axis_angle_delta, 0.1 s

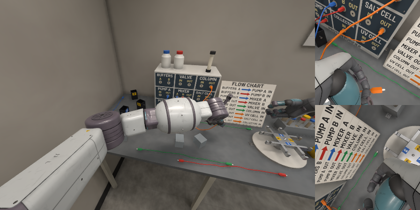R 668 -617 1043, 39 88 -27, 21 -37 -91, 7, tips 24 39 133, 26 78 136, 8 55 93. L 691 -403 919, -5 -70 -71, -83 -37 43, 0, tips 25 -50 134, 29 -66 136, 9 -56 78. Base. Camera 222 -6 1413, 81 -6 -58, -7 -100 0

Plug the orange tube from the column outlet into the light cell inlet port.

right position: 0.0 0.0 0.0; rotation: -0.22 0.96 0.19 0.1; gripper: 0.7; thumb: 0.0 -0.1 0.0; index: 0.0 0.0 0.0; middle: 0.0 -0.1 0.0
left position: 1.6 2.0 0.9; rotation: -0.19 0.47 0.86 9.3; thumb: 0.1 -1.4 -0.8; index: 0.2 1.3 -0.8; middle: 0.0 0.0 0.0
base: 0.0 0.0 0.0
